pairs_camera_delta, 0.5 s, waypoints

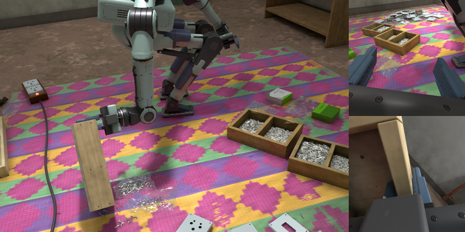R -305 33 1018, -92 21 -34, -22 -98 0, 20. L 286 -360 1658, 3 64 -76, -94 27 20, 94. Camera 829, -8 -85 -53

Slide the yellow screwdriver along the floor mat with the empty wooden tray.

R: position x=-12 y=-42 z=+69 rotation rx=+1.4 ry=+4.9 rz=+3.8 grip=-10 | L: position x=+0 y=+0 z=+0
